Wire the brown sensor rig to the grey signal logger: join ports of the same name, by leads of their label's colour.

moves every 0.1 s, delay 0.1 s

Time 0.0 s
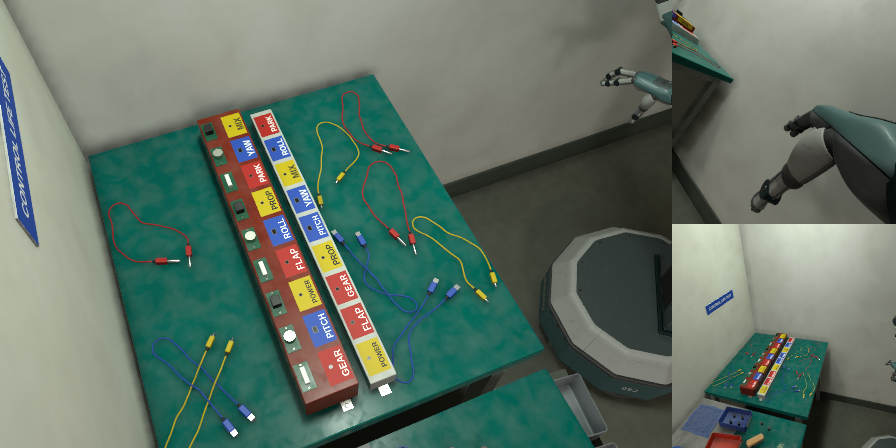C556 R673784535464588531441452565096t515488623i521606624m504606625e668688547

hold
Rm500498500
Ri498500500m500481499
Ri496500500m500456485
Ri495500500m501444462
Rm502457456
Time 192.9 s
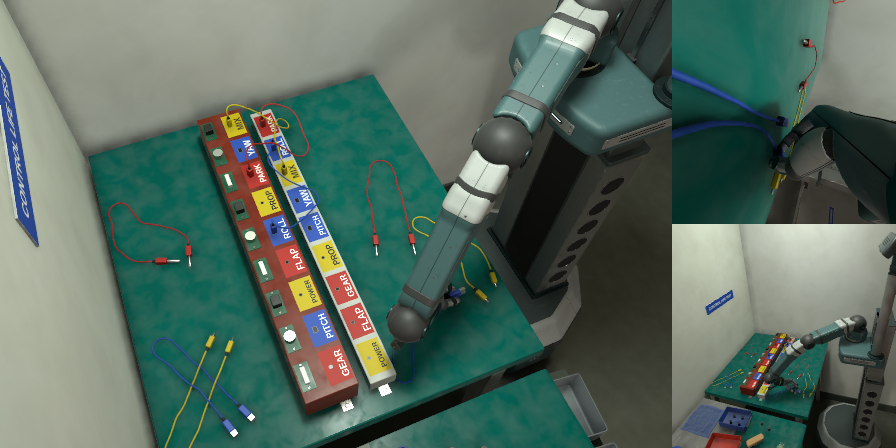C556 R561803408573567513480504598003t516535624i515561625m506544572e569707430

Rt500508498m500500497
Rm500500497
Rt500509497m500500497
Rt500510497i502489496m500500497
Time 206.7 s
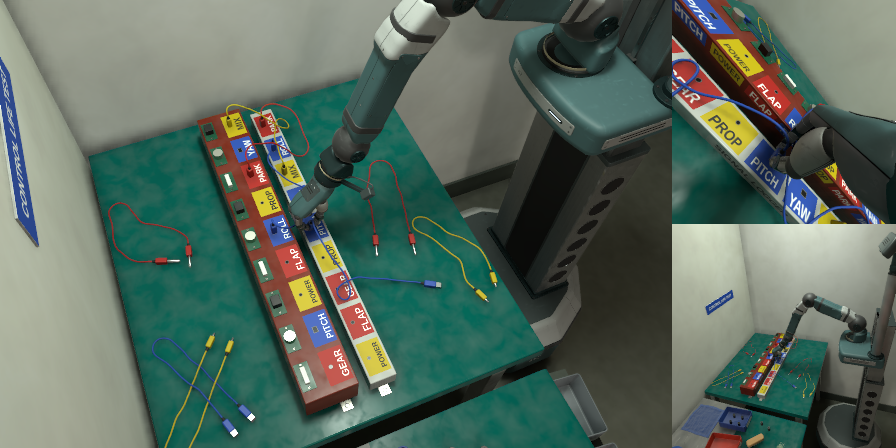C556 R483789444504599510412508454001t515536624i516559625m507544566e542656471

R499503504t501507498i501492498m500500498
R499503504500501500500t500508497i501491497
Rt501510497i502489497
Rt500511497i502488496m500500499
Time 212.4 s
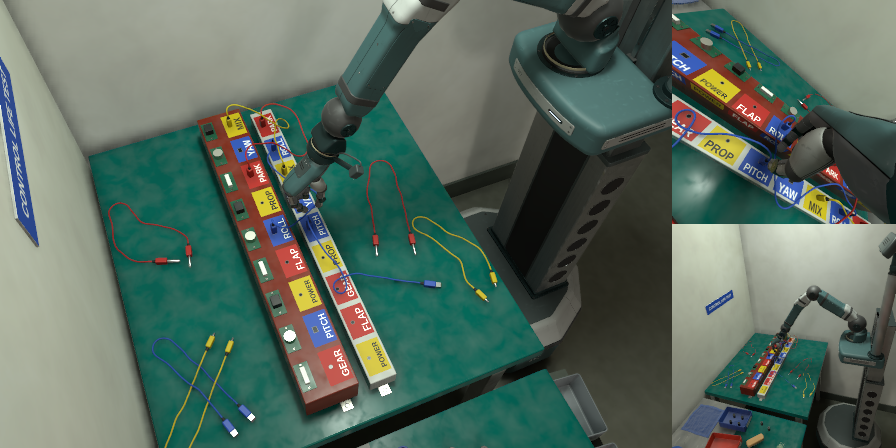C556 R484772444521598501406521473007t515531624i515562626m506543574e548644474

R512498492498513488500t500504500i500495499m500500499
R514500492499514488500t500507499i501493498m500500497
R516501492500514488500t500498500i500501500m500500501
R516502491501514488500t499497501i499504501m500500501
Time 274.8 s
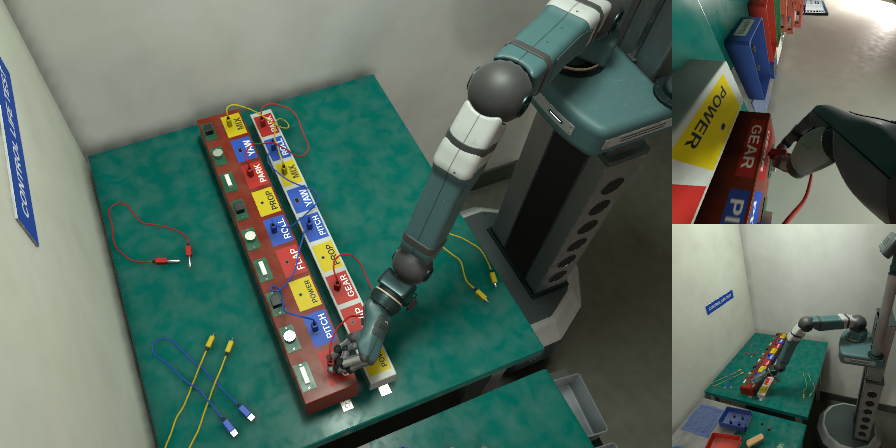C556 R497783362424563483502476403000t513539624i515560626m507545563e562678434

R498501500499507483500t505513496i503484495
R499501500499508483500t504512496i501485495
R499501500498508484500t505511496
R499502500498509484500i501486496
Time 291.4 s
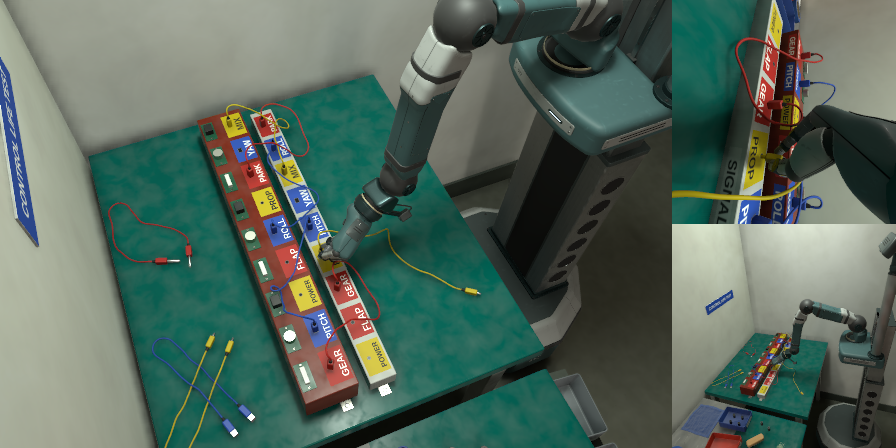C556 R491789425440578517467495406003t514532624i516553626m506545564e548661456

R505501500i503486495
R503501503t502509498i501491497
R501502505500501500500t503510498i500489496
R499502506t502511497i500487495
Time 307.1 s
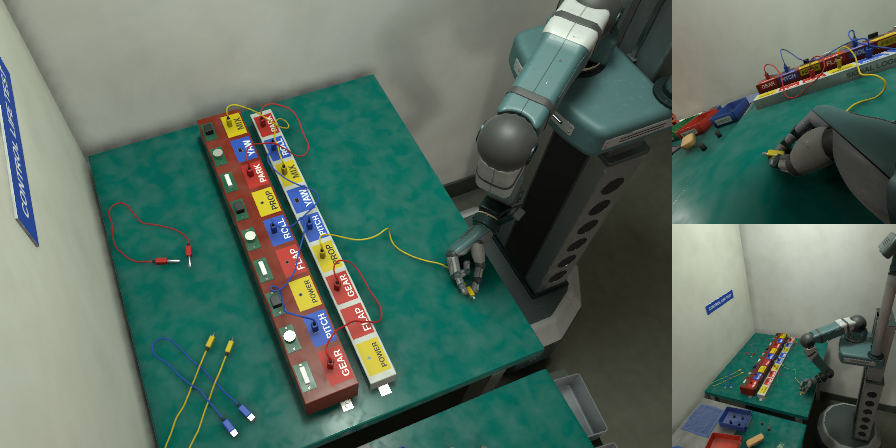C556 R570803412512547413401500487000t515537625i516558626m506545565e570703429

R500484500t501508498i501492498
R500490500t501507498i501493498m500500501
R500496500
Rm500499502
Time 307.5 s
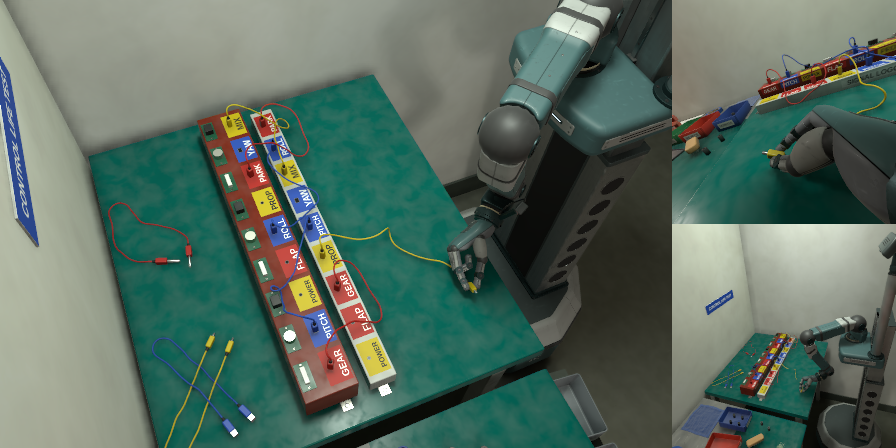C556 R570798412512547413401500487000t515537625i516558627m506545564e569698428

Rm500500502
R498499501500500501500t501509497i501491497
R490492506503501505500t502509497
R480483513507502509500
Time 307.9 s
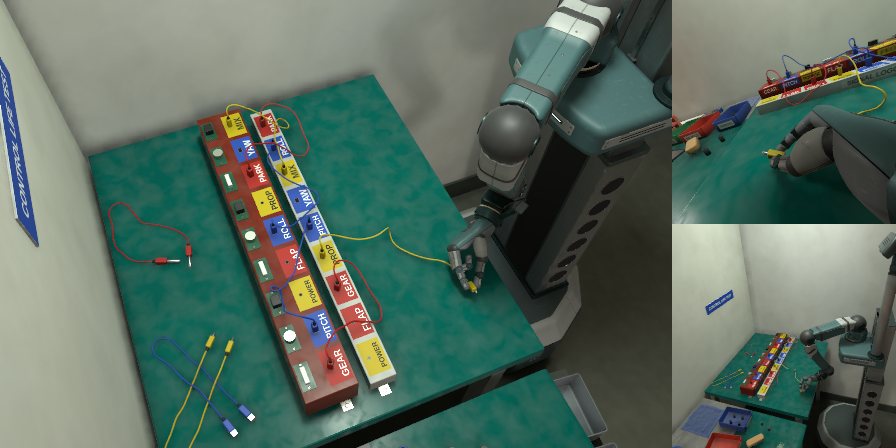C556 R570797412511547413401500487000t515537625i516558626m507544566e569697428

R474477517510503512500m500500499
R471475519511503514500
R469475519512503514500
R469476519513503513500
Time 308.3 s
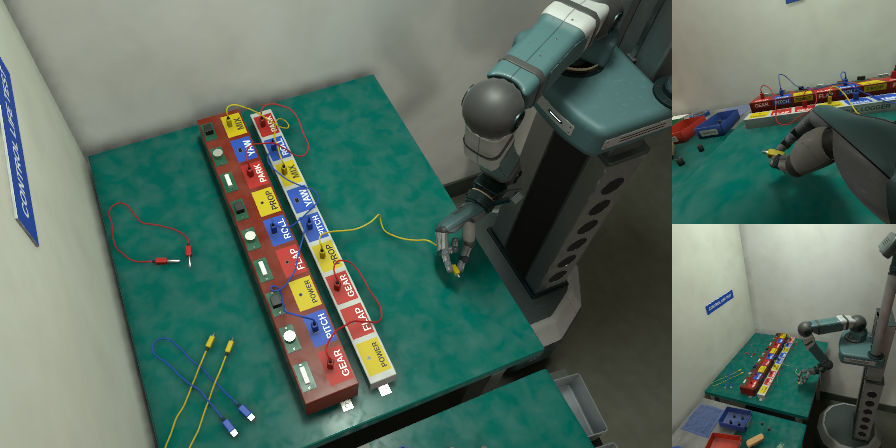C556 R559789419499560420402484490000t516537625i516558626m507545566e560686435

R468476520513503512500
R468477520513503512500t501510497i502490497m500500499
R467478520514502512500t501509497i502491497
R465479519515502511500
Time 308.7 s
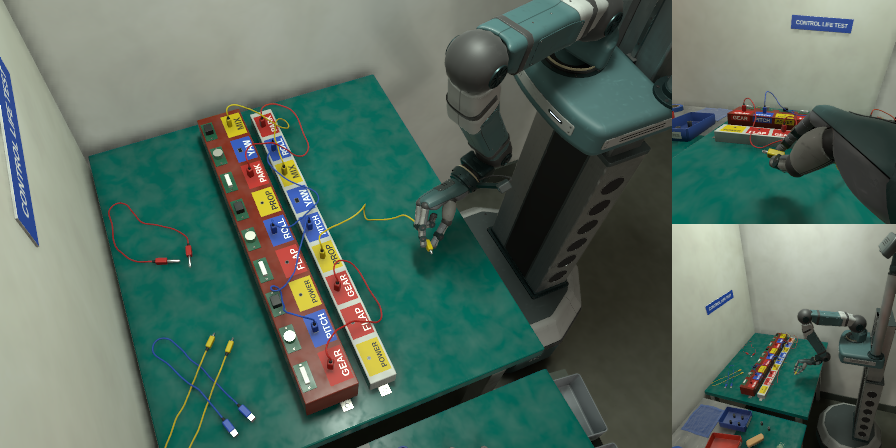C556 R544779428483573433406468489000t516537625i516558626m507545565e552671446

R464480520515502510500t501511497i501490497
R463481520515502510500t501510497
R461483521516502509500t501511497i501489497m500500499
R460484521516501509500t501512496i502487496
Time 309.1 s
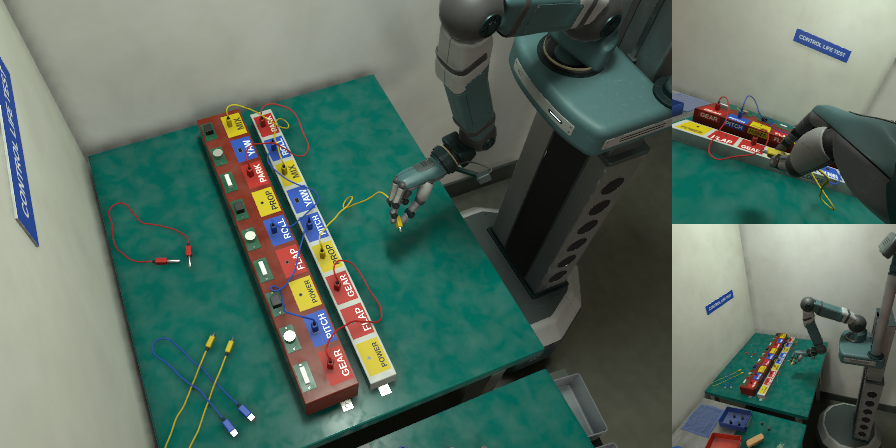C556 R528770437469582452412456483000t516537625i516559626m507545565e549655458

R459486520517501508500t501514495i502486495m500500499
R458488520517500508500t502515495i503485495
R458489520517500507500t502517494i503483494
R457491519517499507500t502516494m500501499
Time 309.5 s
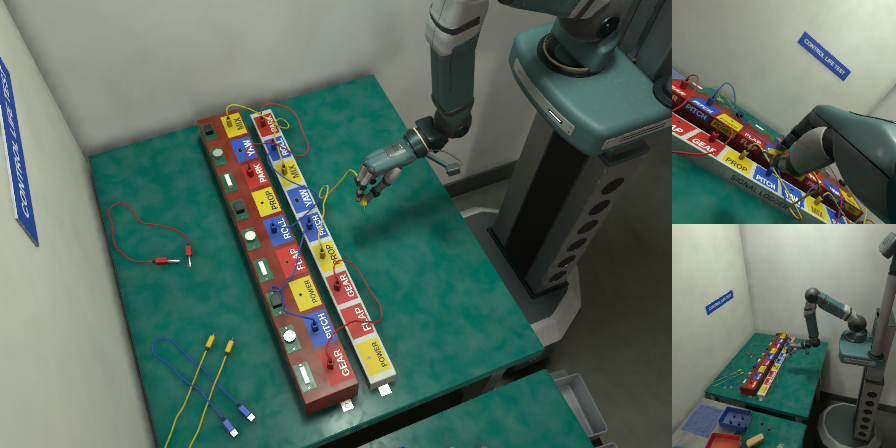C556 R512765445459586471417451473000t516537625i516558626m507545564e549645469

R458493517517498507500
R459495516517498506500
R460498514517497505500
R462500512518496505500
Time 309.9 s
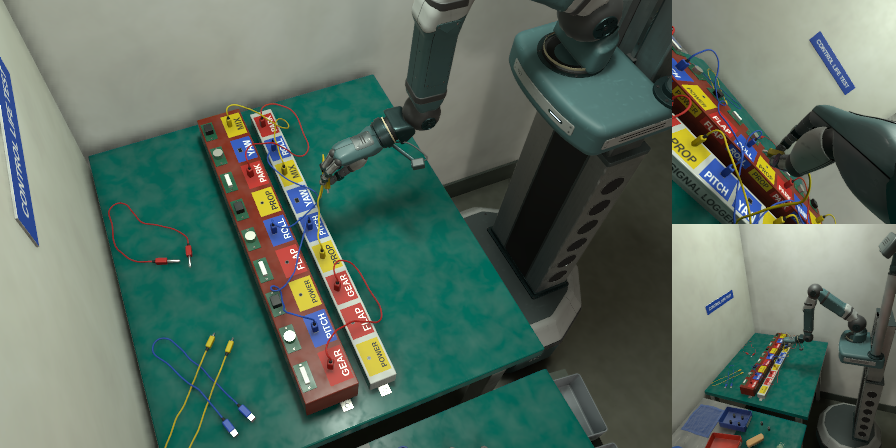C556 R491761454449586495424452457000t516537624i516558626m507546563e549641477

R464501509517495505500
R466503506517494505500
R469505504517494505500
R472507501516493505500
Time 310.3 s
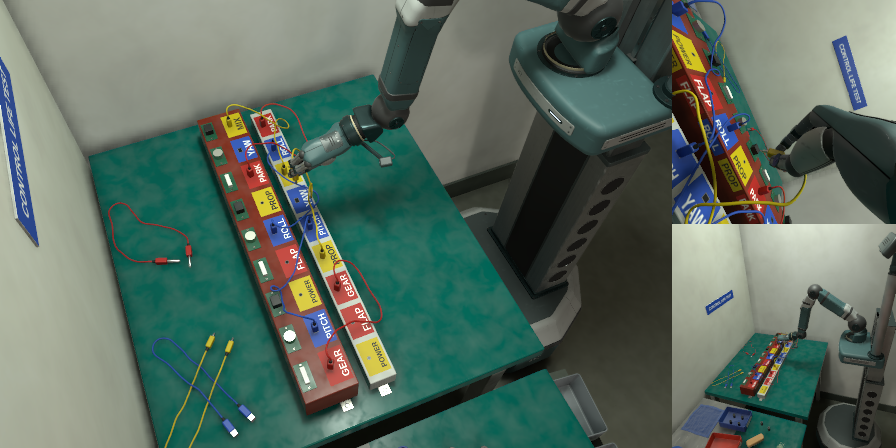C556 R474762459442580513431460439000t516537624i516558626m507546563e546644479

R475509498516493505500
R478511496516492504500
R482512495516492504500
R485513495515492504500
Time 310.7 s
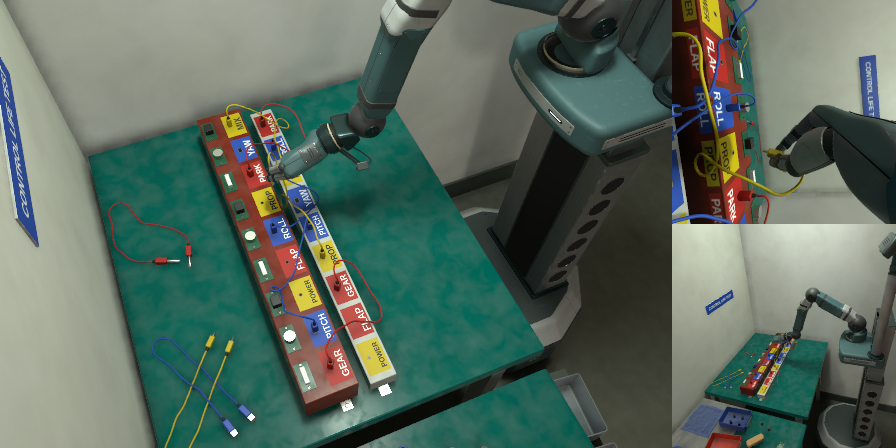C556 R463765459435571525441473424000t516537624i516558626m507546563e543651478

R488519495512494503500t501514495i502486495
R491524495508496502500t500509497i501490497
R496525497t500508498i501491498m500499500
R501522500t501509497m500499501
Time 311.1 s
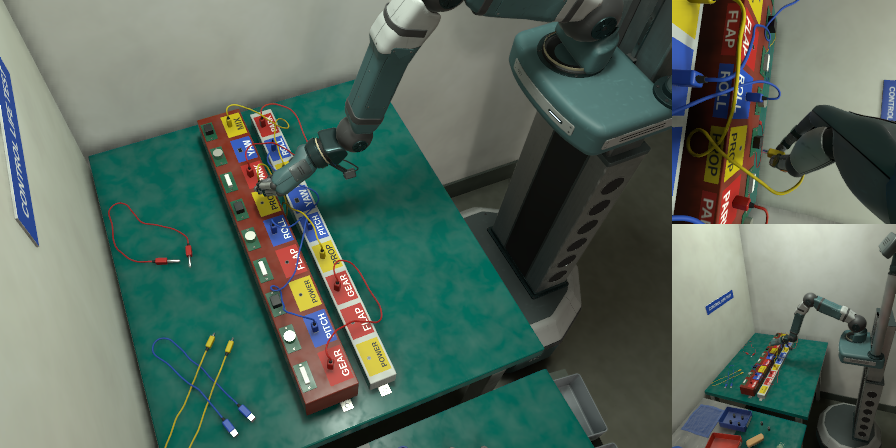C556 R457773457429563531450485415000t516537624i516558626m507546563e539660476

R502513500500500501500
R501504500
R501501500500500500500
R501500500
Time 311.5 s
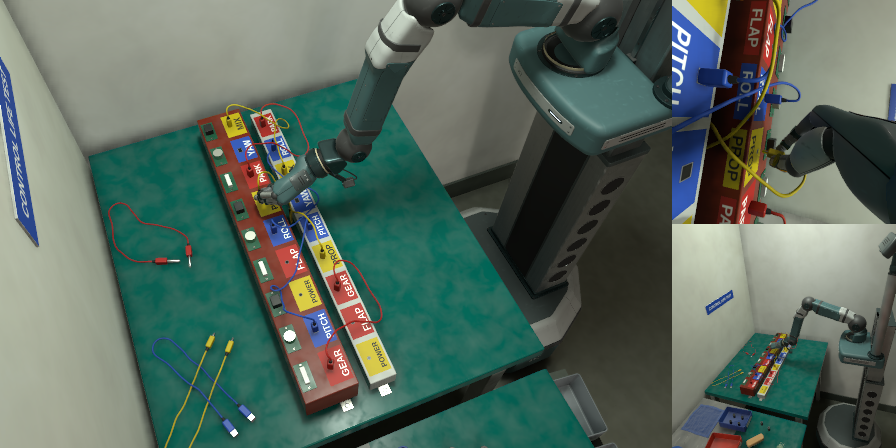C556 R457779457428562531451485414000t516537624i515559627m507545564e537665476

hold
hold
R500501500503499499500
R500503499506497497500
R500505499506497497500
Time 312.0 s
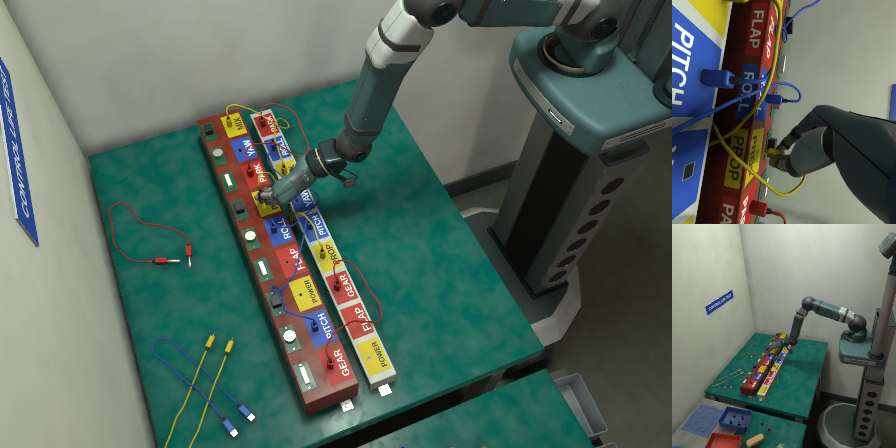C556 R457779457428562531451486414000t516537624i515559627m507545564e537665476

R500505500
R500503499
R500502497
R502501498
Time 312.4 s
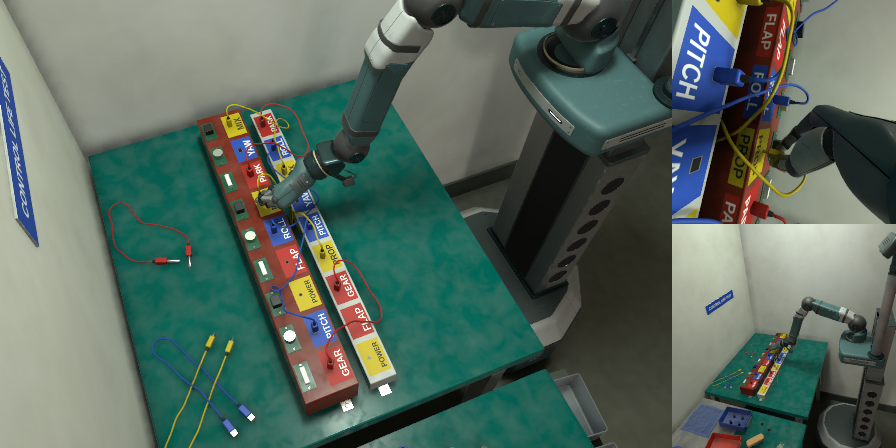C556 R457781457429562533453493412000t516537624i515559627m507545564e537666475

R504501500
R503501503t501510497i502488496
R500501505t501509497i502489496
R497501505500501500500t501510497i502488496
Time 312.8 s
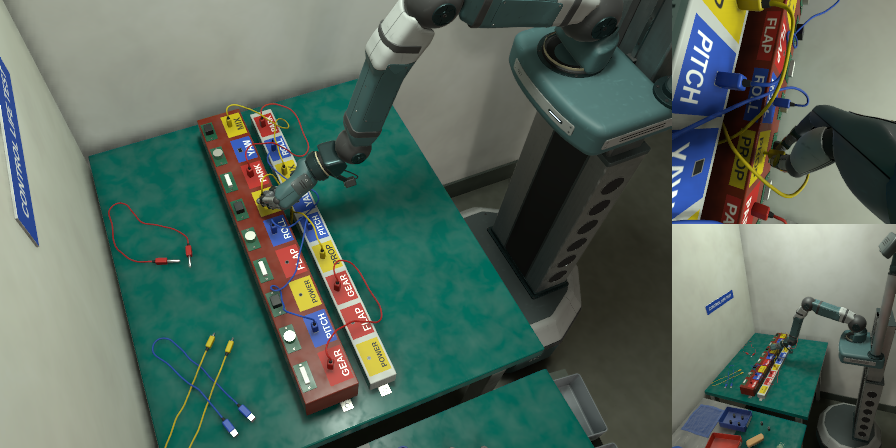C556 R458781456429562533453493412000t516538624i515559627m507545564e537666475

R495501502t500512496i502486495
R495501499t500513496i502485495m500500499
R497501496t500514495i503484494
R500501495500499500500t501513496i503486496
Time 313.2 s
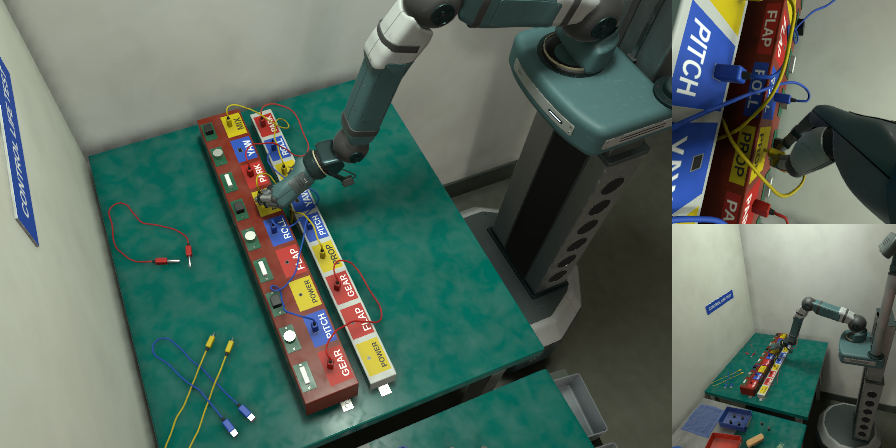C556 R456782457429562534452493412000t516537624i516558626m507545564e537666476

R503501496t501509497i501490497
R505501498t502508498i501491498
R505501501t503509498i501490497m500500501
R503502504t503511497i502488496
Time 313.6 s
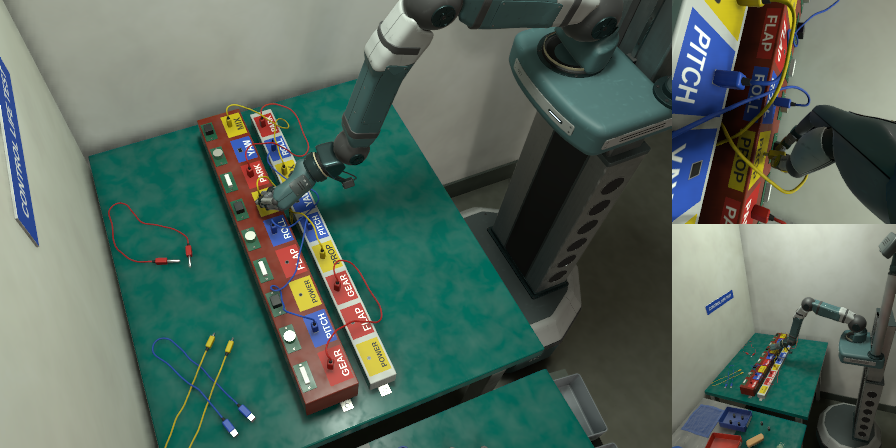C556 R457782456429562533453493412000t514537624i516558627m507545563e537666475

R500502506t503512496i502486495
R497503504500501499500t503513496i503485495m500500499
R495503502t502514495i503484494
R496503500t502515495i503482494
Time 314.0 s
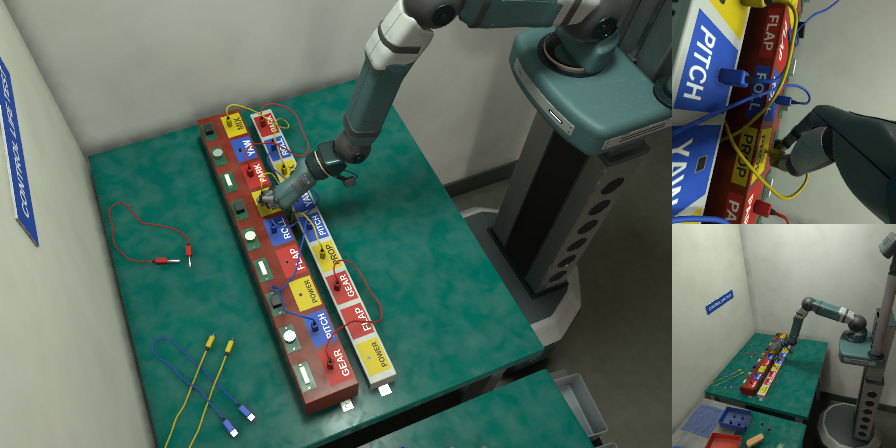C556 R457782457429562533453493412000t515538624i516559627m507545564e537666476

R498504497500499500500
hold
R502503500
R503503501
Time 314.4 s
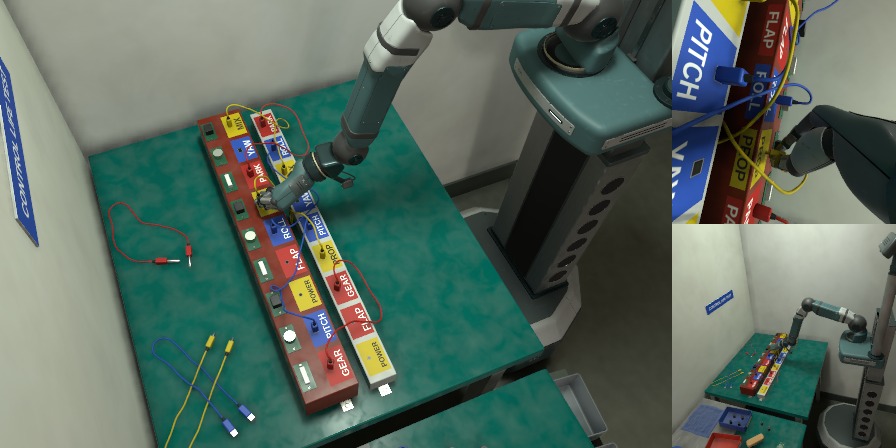C556 R456782456429562533453493412000t514538624i516558627m507545563e537667475

hold
Rt505515495
hold
hold
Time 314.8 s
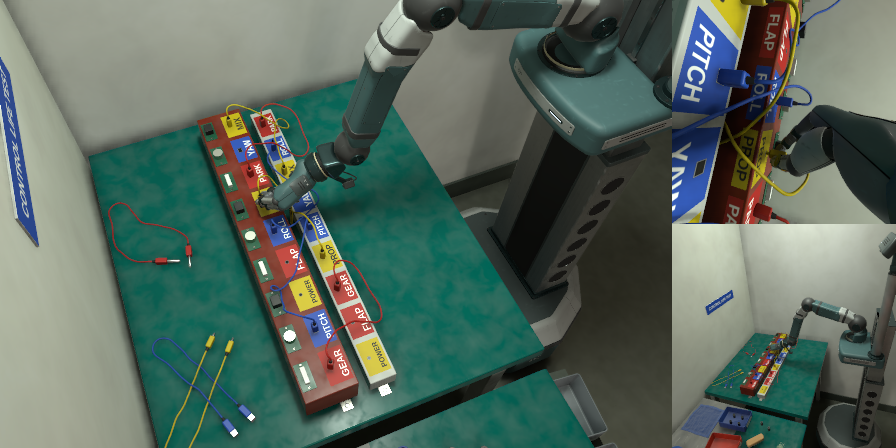C556 R457782456428562533453493412000t514538624i515559627m507545563e537667475

R500502501498502496500t505514495i503484494
R499501501494505490500t505513496i503485495
R498501501491508487500t505512496
R498501501491509486500i502486495
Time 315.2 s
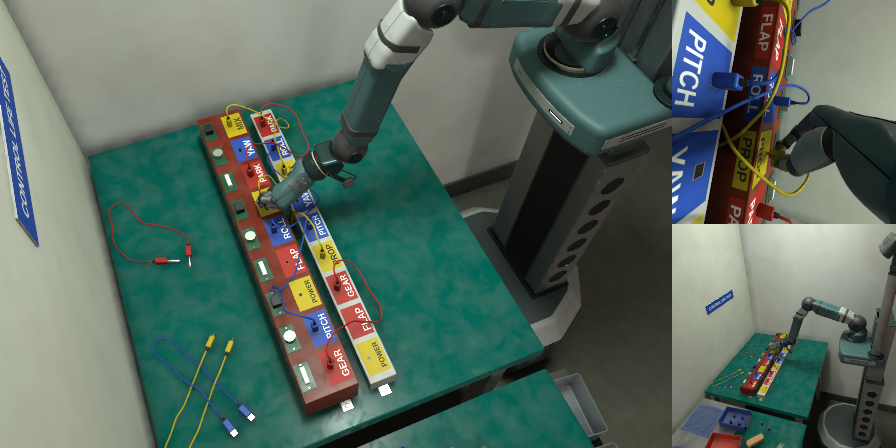C556 R457782456434567533450492414000t514538624i516559627m507545563e537665476

R498501501491509487500
R498501501491510487500t505511496
R498500501490511488500i502487496
R498501501490511489500
